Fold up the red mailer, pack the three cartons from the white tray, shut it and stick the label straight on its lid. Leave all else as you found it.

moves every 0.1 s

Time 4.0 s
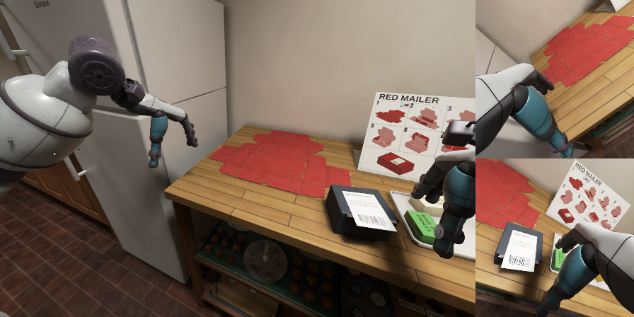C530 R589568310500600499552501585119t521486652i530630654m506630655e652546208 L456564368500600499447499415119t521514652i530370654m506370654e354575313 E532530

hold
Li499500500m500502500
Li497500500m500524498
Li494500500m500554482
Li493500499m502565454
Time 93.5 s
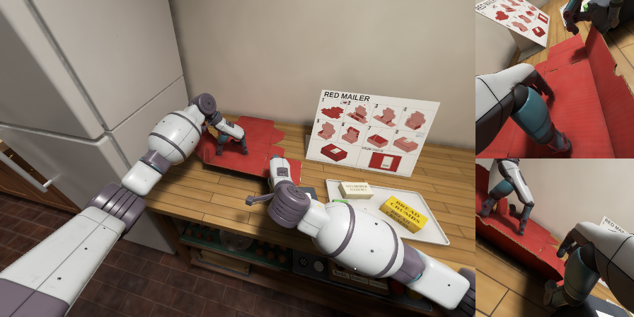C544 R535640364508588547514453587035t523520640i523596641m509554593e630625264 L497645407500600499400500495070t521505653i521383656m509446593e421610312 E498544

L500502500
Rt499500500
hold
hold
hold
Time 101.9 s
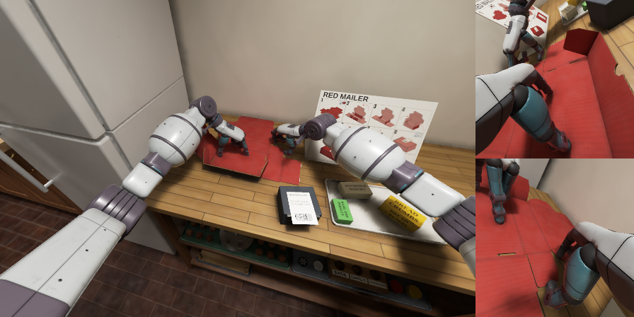C544 R551649419492599513449484585035t522520640i523596641m509554593e630599295 L497647407500600501400500495072t521505654i521381656m509444579e421611313 E498544

R492506506t501500500
hold
hold
R499506503
Rt502499501
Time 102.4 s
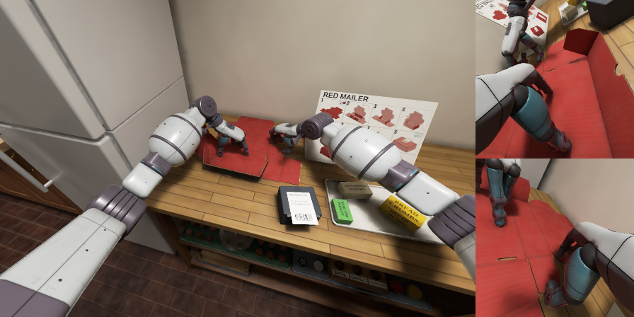C544 R549649420492599513449485585035t522520639i523596641m509554593e628599296 L497647407500600501400500495072t521505654i521381656m509444579e421611313 E498544

hold
R498506503
R497506504t503499501
R496506504
hold
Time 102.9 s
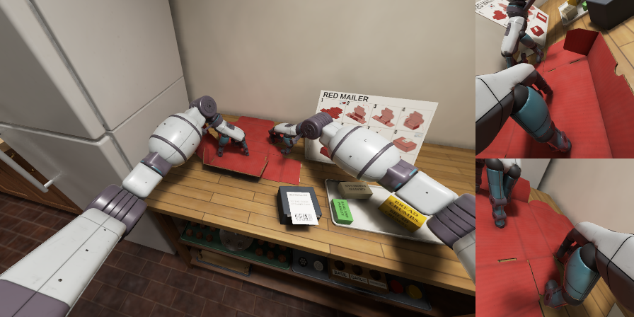C544 R549649420493599513449485585035t523520640i523596641m509554593e628599297 L497647407500600501400500495072t521505654i521381656m509444579e421611313 E498544

hold
hold
R497507503t503499501
R496507504
hold
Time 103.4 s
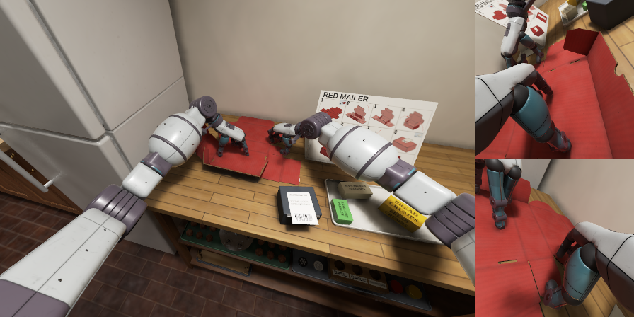C544 R548649420493599513449485585035t523520640i523596641m509554593e627599297 L497647407500600501400500495072t521505654i521381656m509444579e421611313 E498544

hold
hold
R497507503
R495507504
hold
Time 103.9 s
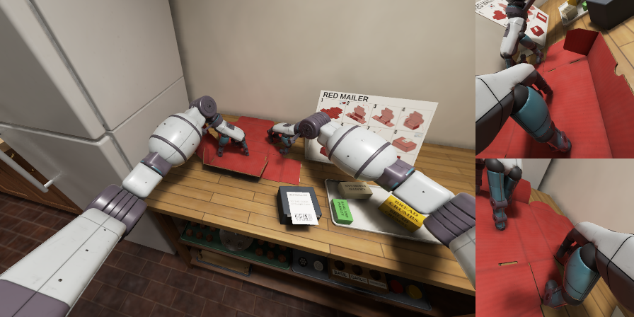C544 R547649421493599513449485585035t523520640i523596641m509554593e627599297 L497647407500600501400500495072t521505654i521381656m509444579e421611313 E498544

hold
hold
R501502502
R504499502t502500501
R509498501t501500500
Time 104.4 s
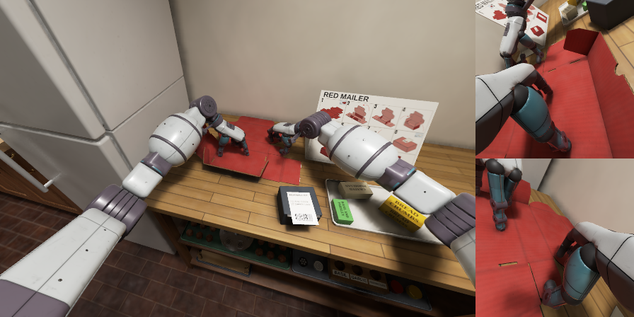C544 R548648420492599513449485585035t525519640i523596641m509554593e627599297 L497647407500600500400500495072t521505654i521381656m509444579e421611313 E498544

R514499499t499500500
R516502497t498500499
R516503498
R511503500
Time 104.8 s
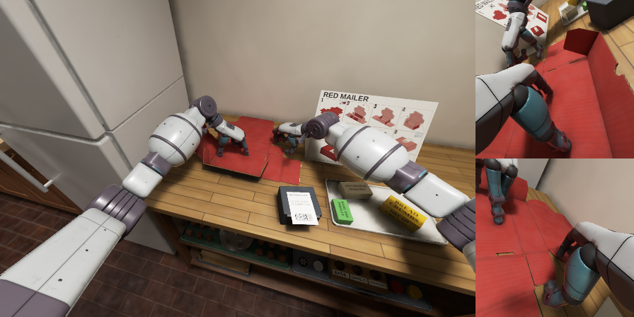C544 R554647418492599514450484585035t523520639i523596641m509554593e631598294 L497647407500600501400500495072t521505654i521381656m509444579e421611313 E498544

hold
hold
hold
R499506503
R497509504
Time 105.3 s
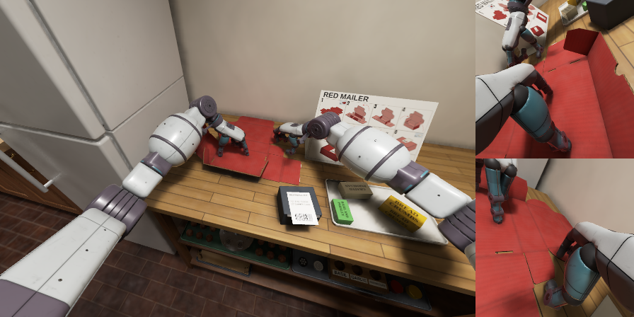C544 R554648418492599514450484585035t523520639i523596641m509554593e632598293 L497647407500600501400500495072t521505654i521381656m509444579e421611313 E498544

R496511504
R497510503
R499508503
R500506503
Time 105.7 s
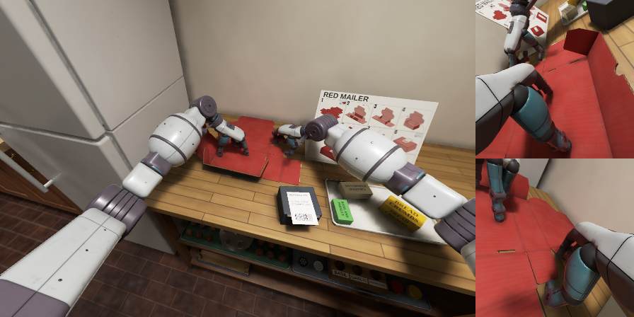C544 R553650419492599514450484585035t523520639i523596641m509554593e631599294 L497647407500600501400500495072t521505654i521381656m509444579e421611313 E498544

R500506503
Rt500500501
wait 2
R496506504
R493506505
R490506506
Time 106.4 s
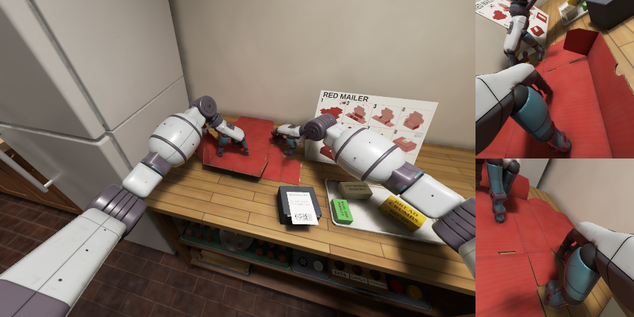C544 R552649419492599513449485585036t521519640i523596641m509554593e630599295 L497647407500600501400500495072t521505654i521381656m509444579e421611313 E498544

R490506506
R491507506t503502500
hold
Rt506504499
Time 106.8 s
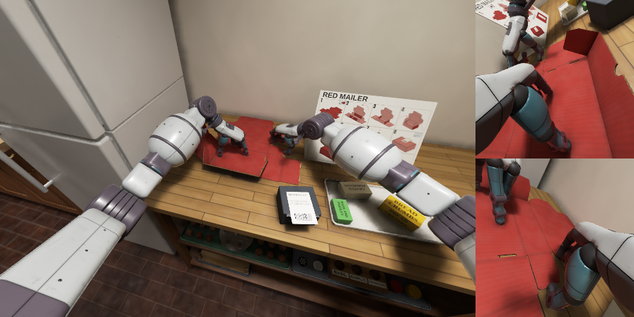C544 R550649420493599513449485585038t519517641i523596641m509554593e628599296 L496647407500600501400500495072t521505654i520381656m509444579e421612313 E498544

Rt507505498
Rt508506498
Rt509506498
R494506505t509506498
Rt509506497
Rt510506497
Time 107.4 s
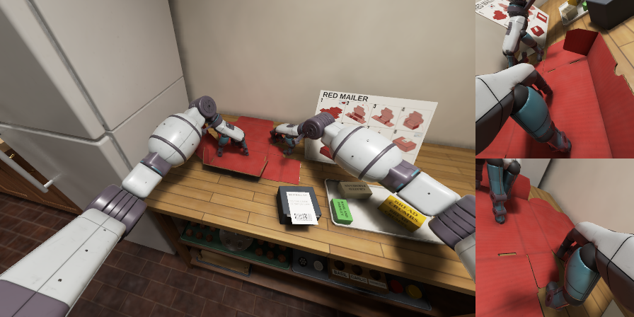C544 R551649420493599513449486584036t520519641i523596641m509554593e628599296 L496647407500600501400500495072t521505654i520381656m509444579e421612313 E498544

hold
R492505504t510506497
hold
Rt510506497
R492504504
R492502504t511507497
R492500503501502502500
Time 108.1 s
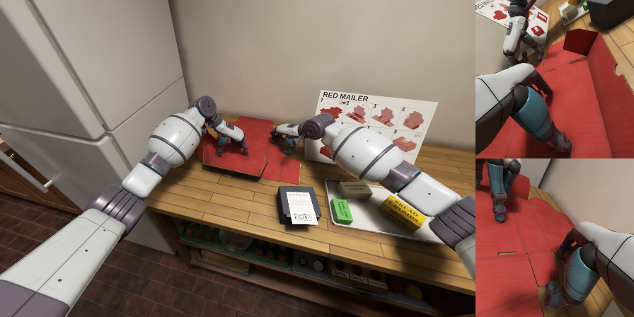C544 R551649420493599513448485584036t522519640i523596641m509554593e628599296 L496647407500600501400500495072t521505653i520382656m509444579e421612313 E498544

R491498503502502502500
R491496503502502503500
R491493503502501503500
R490491503502501503500t511507496
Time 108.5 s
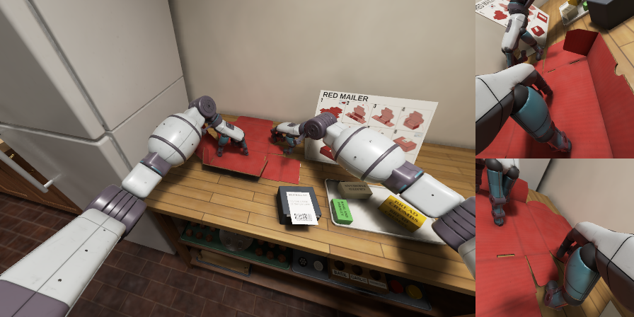C544 R551647420491598516449482584035t522520640i523596641m509554593e629599294 L496647407500600501400500495071t522505654i520382656m509444579e421612313 E498544

R488489504502502502500
R486488504503502503500
R485488505504502503500t511506498
R484491505504501503500t510505499
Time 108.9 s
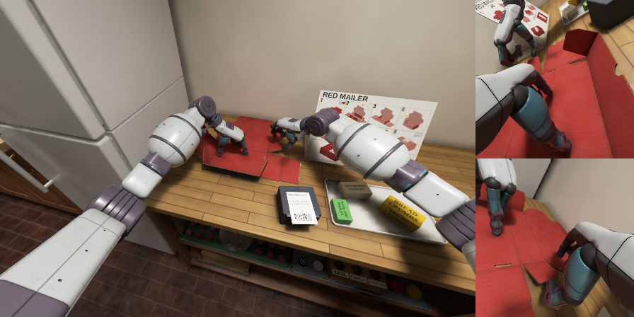C544 R549640420489597520449478583032t524523637i523596641m509554593e631598294 L496647407500600501400500495071t521505653i520382656m509444579e421612313 E498544

R483493506503501503500
R482495506503501503500t508502500
R482496506503502503500t507501501
R487500505503501502500t505499503
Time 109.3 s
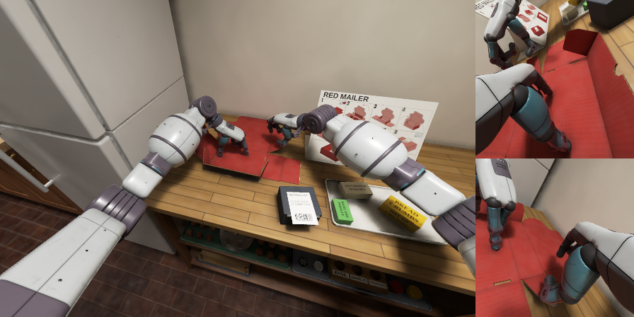C544 R543635421486596523450473582030t531525636i523596641m509554593e629599295 L497647407500600501400500495071t521505654i520382656m509444579e421611313 E498544

R496499505502501501500t494496503
Rt492495502
Rt493496501
hold
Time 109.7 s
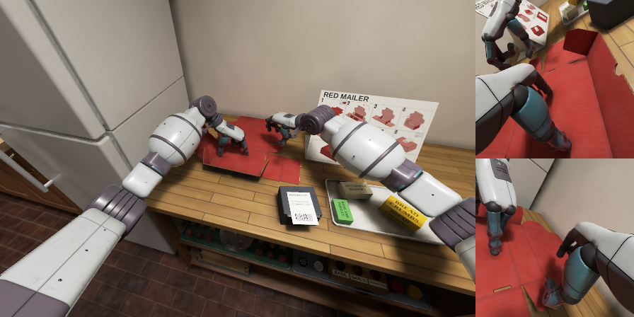C544 R542634421486596525451471582034t524521639i523596641m509554593e629600295 L497647407500600501400500495071t522505654i520381656m509444579e421611313 E498544

hold
R514507499498500499500
R527512496495500498500
R530523496492500496500e511490496
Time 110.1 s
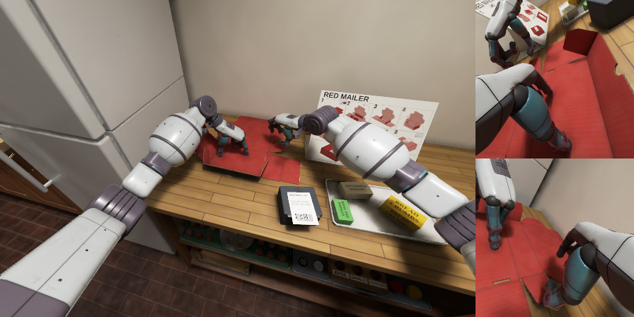C544 R548636420487596523451473583035t523520639i523596641m509554593e632598293 L497647407500600501400500495071t522505654i520381656m509444579e422611313 E498544

R521531498490500495500
R510533501492500496500
R504528503
R501518503
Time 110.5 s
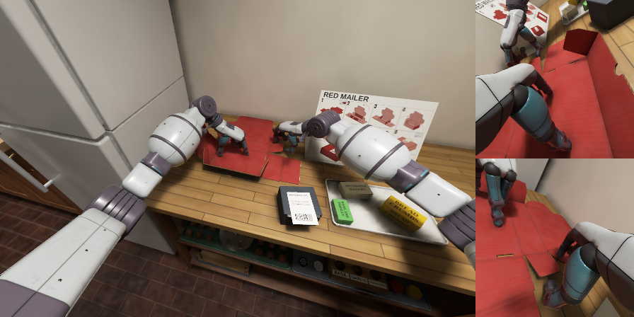C544 R553645418491599514450484585035t523520639i523596641m509554593e631598294 L497647407500600501400500495071t522505654i520382656m509444579e421611313 E498544

hold
hold
hold
hold
R496505508503499502500
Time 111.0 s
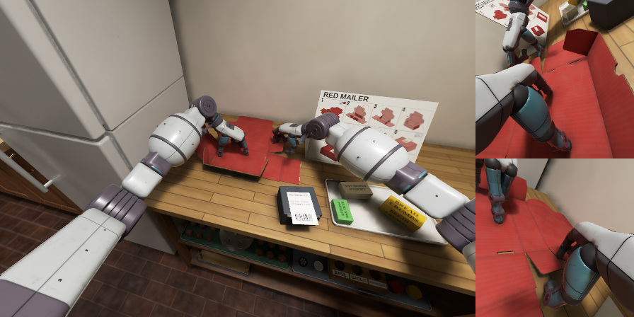C544 R553648418492599514450484585035t523520639i523596641m509554593e631598293 L497647407500600501400500495071t522505654i520382656m509444579e421611313 E498544

R492506513507499504500
R486506513508499505500
R483501510508500505500
R482491508506500503500
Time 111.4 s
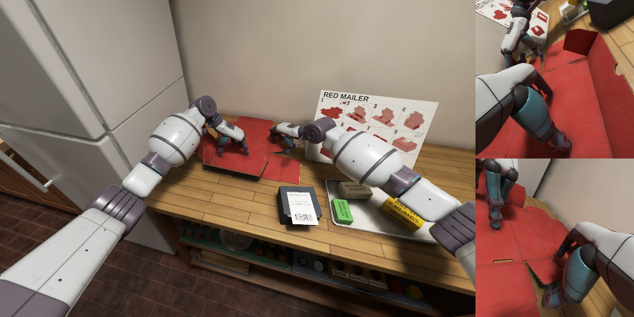C544 R548648422486596523450473582035t523520639i523596641m509554593e629602293 L497647407500600501400500495071t522505654i520382656m509444579e421611313 E498544

R482482508504500502500
R476476510501500501500
R469478512498500500500t499501500
R463485515497500498500
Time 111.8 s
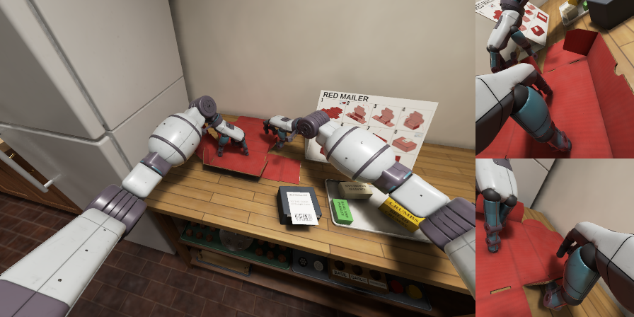C544 R539639425484595526451470581036t522519640i523596641m509554593e624602297 L497647407500600501400500495071t522505654i520382656m509444579e421611313 E498544

R460496515497500498500t499501500e471498526
R459510515498500498500t501501500e469503523
R464518514498501499500e470506518
R477518510
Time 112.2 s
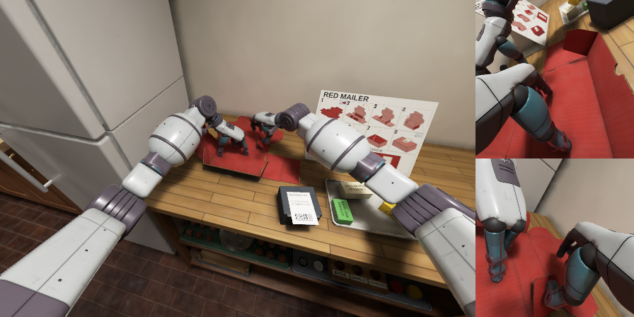C544 R523640430486596523450474582035t522520640i523596641m509554593e613603307 L497647407500600501400500495071t522505654i520382656m509444579e421611313 E498544

R494507505499500500500
R518492498499500499500t501500500
R535480491498501498500t501502497i500498497
R542479484496507498500t501503496i501498498
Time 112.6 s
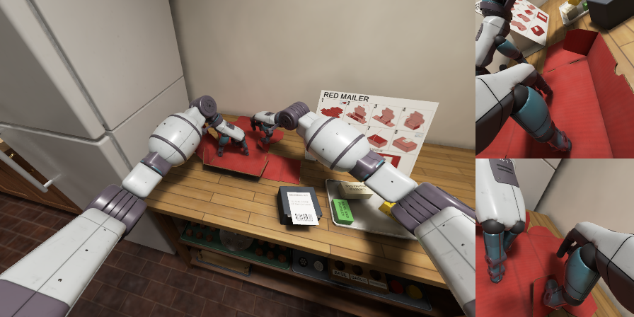C544 R528637429488597522450475583034t523521639i523596640m509554593e615601305 L497647407500600501400500495071t522505654i520382656m509444579e421611313 E498544

R537487478495512499500t500504499i500495499m500500499
R530496474494517499500t500509499i501491498m500500496
R526501473494519499500t500499499i500500498m500500501
R524502474495520499500t500498500i499503500m500500501
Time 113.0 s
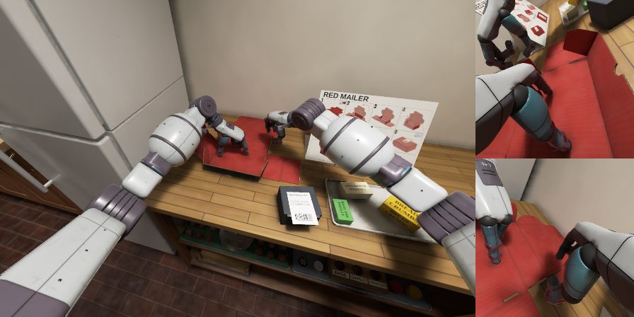C544 R541632418493598517468481593024t523527636i525589637m509554591e625600298 L497647407500600501400500495071t522505654i520382656m509444579e421611313 E498544

R524503474495520499500t500501499i500499499m500500499e515501484
R524502474495520499500t501499498i500501499m500500501e514500486
R523503474494520499500t501502499i501498499m500500499e511501488
R520505476494520499500t501505498i501495498m500500496e507504490
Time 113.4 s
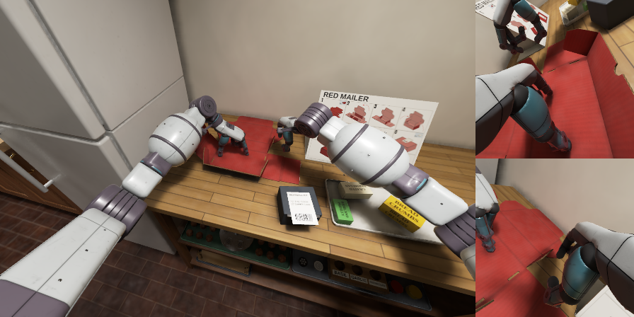C544 R550632406498599513495487599027t524525635i524591637m509554592e631601291 L497647407500600501400500495071t521505654i520382656m509444579e421611313 E498544

R516506479495520499500t500499500i500501500m500500501e503504493
R512508482496520500500t500497499i500503499
R511508484496521500500t500496499
R509510485495521501500i500501499
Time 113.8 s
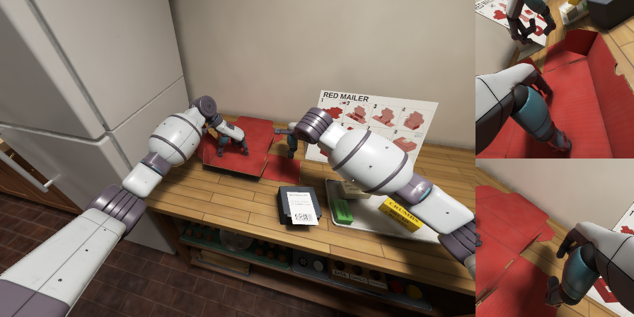C544 R556634397500600508522492597027t524525634i525592635m509554593e632604288 L497647407500600501400500495071t521505654i520382656m509444579e421611313 E498544

R507510486496520501500
R506511486496520501500
R506511487496520501500
R506510487496521501500e490509503
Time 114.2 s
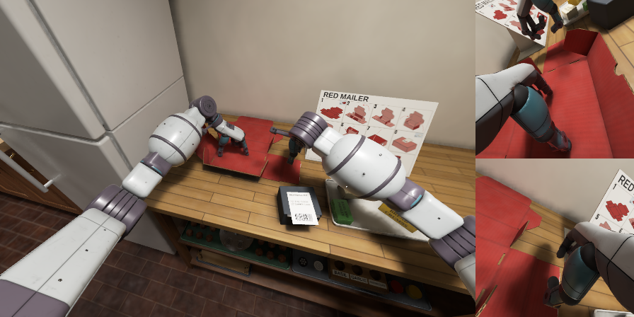C544 R559636390499600504548497588028t524524633i525592635m509554593e629608288 L497647407500600501400500495071t522505654i520382656m509444579e421611313 E498544

R505511487496520501500e490508503
R505511487496520501500e489510503
R506511487496520501500e488511502
R506511487496521501500
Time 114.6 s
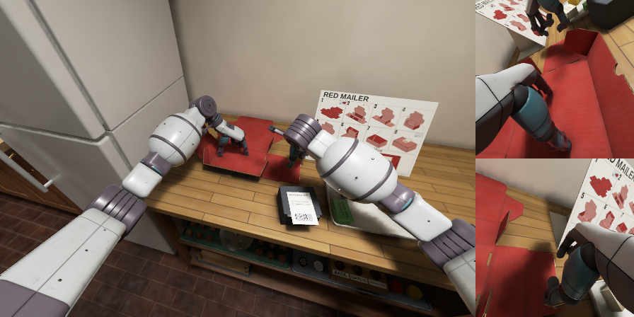C544 R561639384497600501570502571028t524524633i525592635m509554593e625612288 L497647407500600501400500495071t521505654i520382656m509444579e421611313 E498544

R506511487496521501500
R505513487496520501500e497499505
R505516488496519501500e513475511
R505523492497514501500e515475509
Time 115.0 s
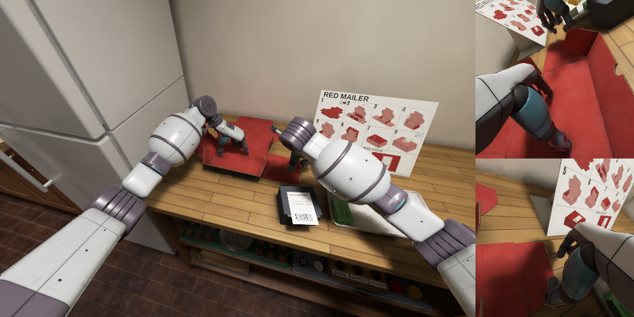C544 R563643378494600498587506550028t524524633i525592635m509554593e625611290 L497647407500600501400500495071t522505654i520382656m509444579e421611313 E498544

R505528497498509501500e506492501
R501525499e499505497
R500511502
hold
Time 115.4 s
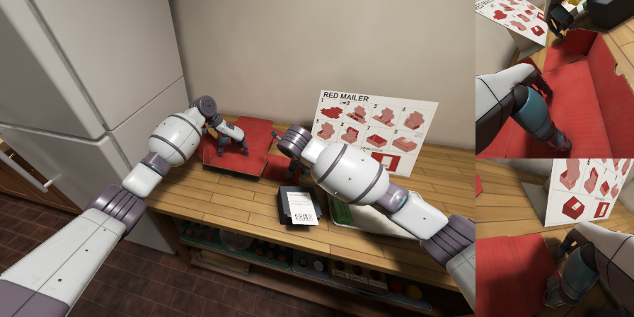C544 R564650376493600498590507542028t524524633i525592635m509554593e626609290 L497647407500600501400500495071t522505654i520382656m509444579e421611313 E498544

hold
hold
R500504505
R498506509499500499500
R497508509
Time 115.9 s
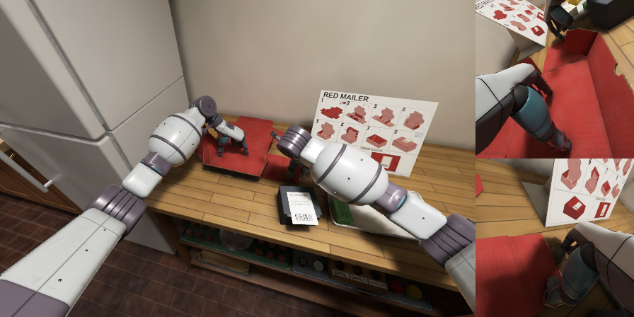C544 R564651377494600497590507542028t524524633i525592635m509554593e625609290 L497647407500600501400500495071t522505654i520382656m509444579e421611313 E498544

R497508507499501500500
R499507504
hold
hold
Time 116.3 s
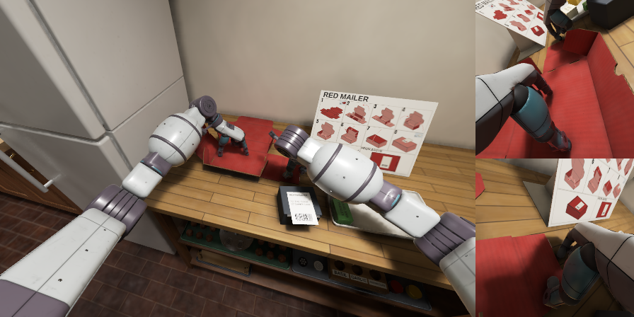C544 R563652378494600497591507541028t524524633i525591634m509554593e624610291 L497647407500600501400500495071t521505654i520382656m509444579e421611313 E498544

Ri499501501
hold
Ri500502502
Ri499502502
hold
R497506503
R494506504
R491506505
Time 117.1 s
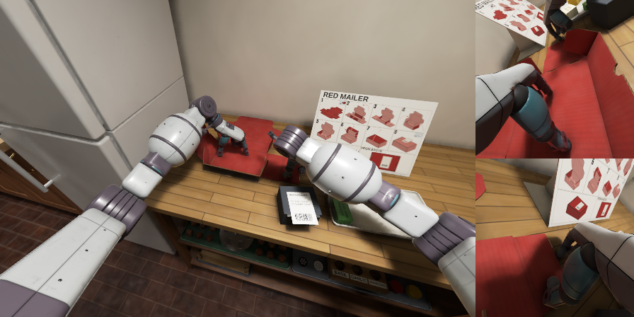C544 R562652379494600497591506541028t524524633i524593635m509554593e623610292 L497647407500600501400500495071t521505654i520382656m509444579e421611313 E498544

R490506506
hold
hold
Ri500497501
hold
